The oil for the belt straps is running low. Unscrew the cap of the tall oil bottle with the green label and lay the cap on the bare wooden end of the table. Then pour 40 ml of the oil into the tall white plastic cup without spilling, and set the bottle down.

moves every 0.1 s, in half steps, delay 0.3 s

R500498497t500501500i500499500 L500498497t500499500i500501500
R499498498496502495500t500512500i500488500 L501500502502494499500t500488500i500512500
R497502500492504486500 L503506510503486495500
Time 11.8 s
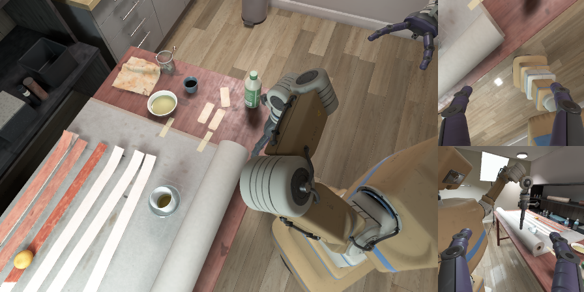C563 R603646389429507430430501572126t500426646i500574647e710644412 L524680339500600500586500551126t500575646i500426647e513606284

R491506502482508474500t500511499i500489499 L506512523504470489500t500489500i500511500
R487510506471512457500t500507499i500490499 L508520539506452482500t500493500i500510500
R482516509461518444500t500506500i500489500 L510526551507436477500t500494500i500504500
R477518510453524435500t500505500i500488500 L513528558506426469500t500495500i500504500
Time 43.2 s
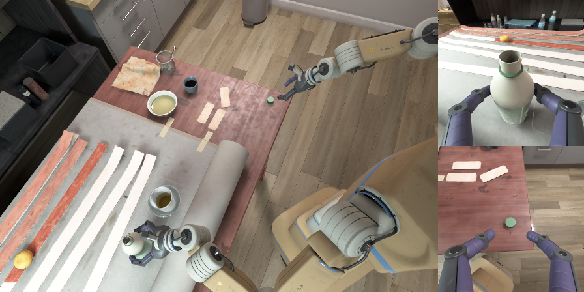C563 R543729421450582527547500588052t500466646i500534647e630651402 L417722274414551497499505600059t500540646i500465646e515701232

L504500499500500500500
hold
hold
hold
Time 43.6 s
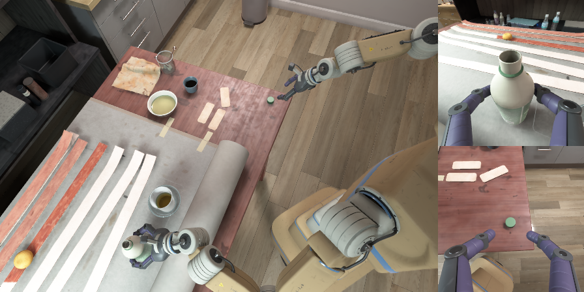C563 R543729421450582526547500588052t500466646i500534647e630651402 L416724272414552496497502600059t500540646i500465646e517705234

L502498499t500477495i500533490
Lt500489499i500515497
Lt500501500i500499500
Lt500503500i500498500
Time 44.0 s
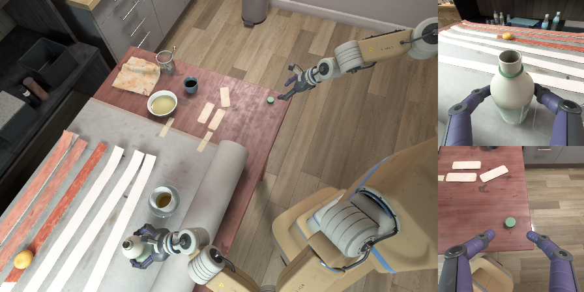C563 R543729421450582527547500588052t500466646i500534647e630651402 L416724272415552496497502600059t500540646i500465646e517705234

Lt500505500i500496500
Lt500512500i500486500
Lt500511500i500482500
Lt500506500i500487500
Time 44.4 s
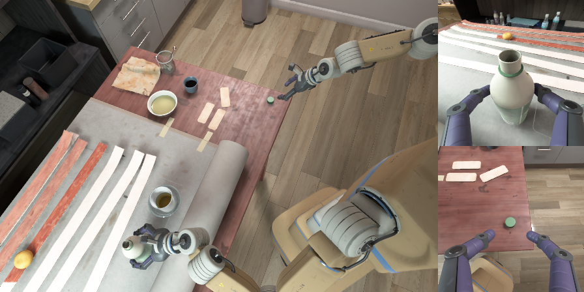C563 R543729421450582527547500588052t500466646i500534647e630651402 L416724272415552496497502600064t500543646i500462646e517705234

Li500496500
L504496499
hold
L507494499
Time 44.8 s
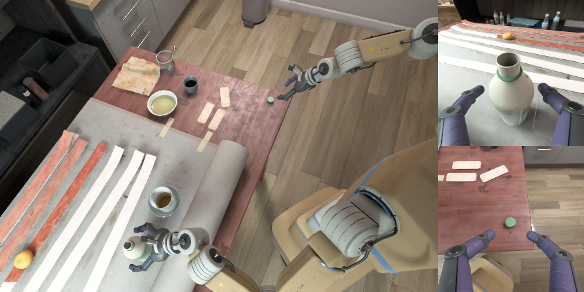C563 R543729421450582526547500588052t500466646i500534647e630651402 L416724272415552496497502600090t500553646i500446647e517705233

L512490498
L520484499
L528480500
L538472503
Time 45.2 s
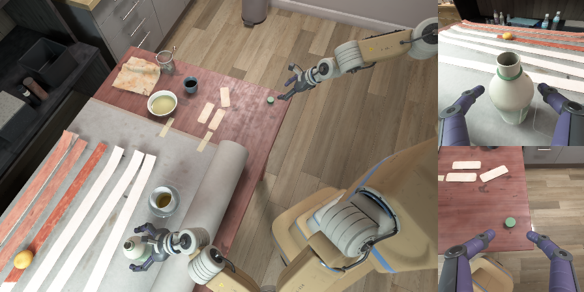C563 R543729421450582527547500588052t500466646i500534647e630651402 L417724272415552496497502600089t500553646i500447647e517705233

L545466502e509550549
L544464501e506562575
L528476500e497542561
L513488500500498500500e497516528
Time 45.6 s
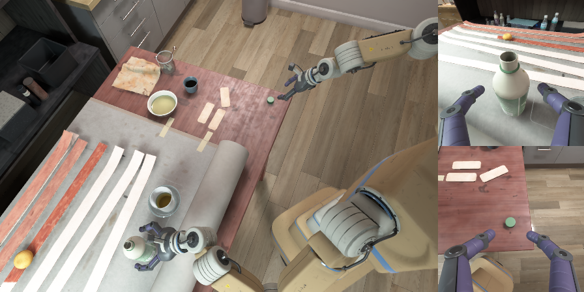C563 R543729421450582527547500588052t500466646i500534647e630651402 L422721273414552496497502600089t500553646i500447647e520708235

hold
hold
L504494499
hold
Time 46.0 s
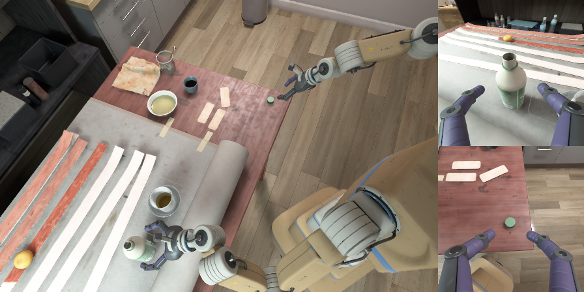C563 R543729421450582526547500588052t500466646i500534647e630651402 L427716273414551496497502600089t500553646i500447647e521717246

L504494499
hold
hold
hold
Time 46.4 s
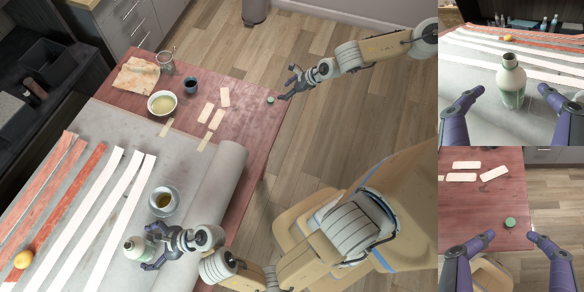C563 R543729421450582527547500588052t500466646i500534647e630651402 L427716273414551496496502600089t500553646i500447647e521718247

L504494499
hold
hold
L509488498498500504500
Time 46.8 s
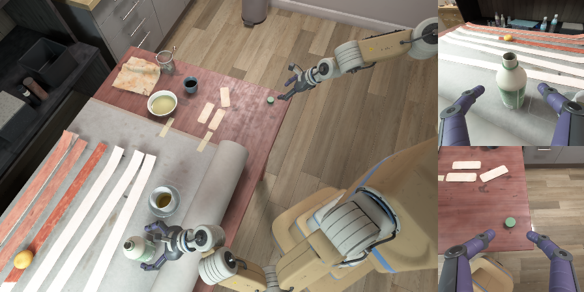C563 R543729421450582527547500588052t500466646i500534647e630651402 L427717273414552496496502600089t500553646i500447647e521718247

L513480497495498507500
L523470497490494510500
L530464499488494514500
L538466503490494513500
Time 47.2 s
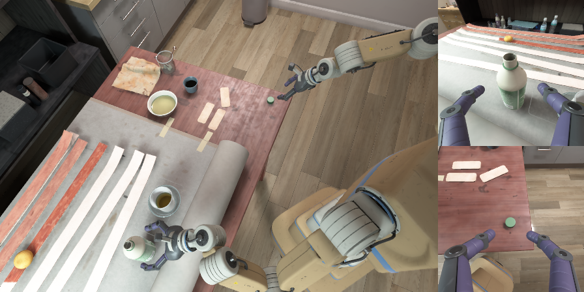C563 R543729421450582526547500588052t500466646i500534647e630651402 L428716272414550495496503600089t500553646i500447647e521718246

L542470505492496512500e516500485
L538478506e515506490
L528486503495498504500e511498488
L517490502e502496493
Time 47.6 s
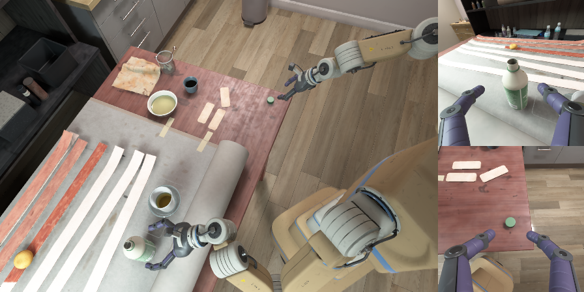C563 R543729421450582527547500588052t500466646i500534647e630651402 L434710273410542488491510599089t500553646i500447647e523716241

Le496496495
hold
hold
hold
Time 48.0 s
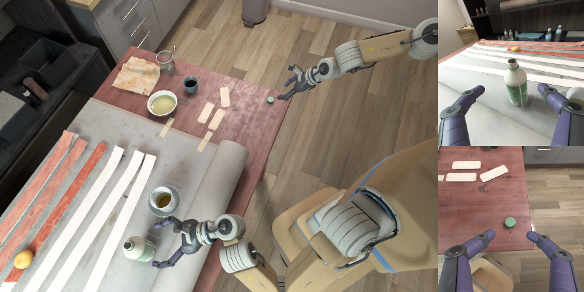C563 R543729421450582527547500588052t500466646i500534647e630651402 L438708274409539486490512599089t500553646i500447647e527717240

hold
hold
hold
hold
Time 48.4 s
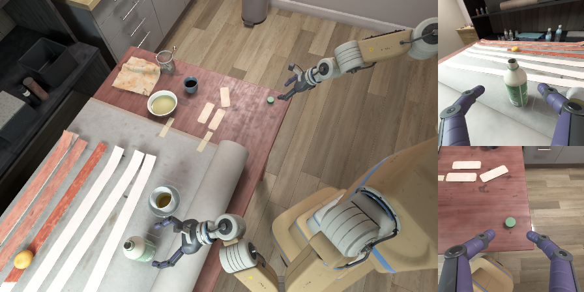C563 R543729421450582527547500588052t500466646i500534647e630651402 L438708274409539486490512599089t500553646i500447647e527717239

hold
hold
hold
hold
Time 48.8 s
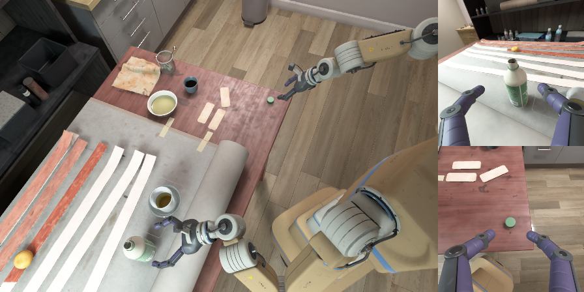C563 R543729421450582527547500588052t500466646i500534647e630651402 L438708274409539486490512599089t500553646i500447647e527717239

hold
hold
hold
hold
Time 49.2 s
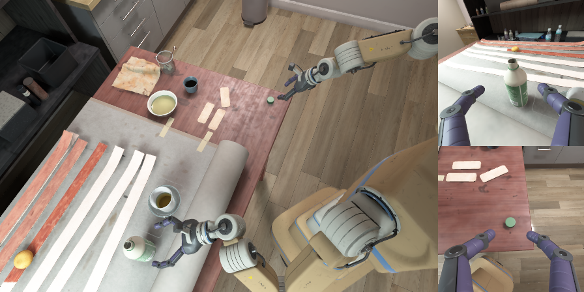C563 R543729421450582527547500588052t500466646i500534647e630651402 L438708274409539486490512599089t500553646i500447647e527717239

hold
hold
hold
hold
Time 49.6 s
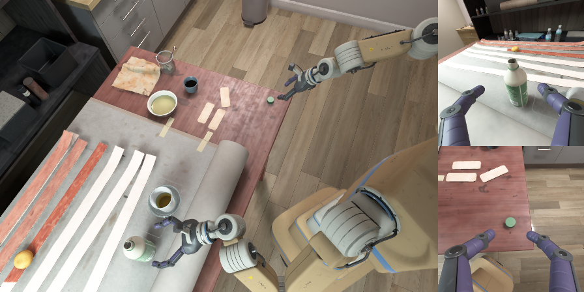C563 R543729421450582527547500588052t500466646i500534647e630651402 L438708274409539486490512599089t500553646i500447647e527717239

done
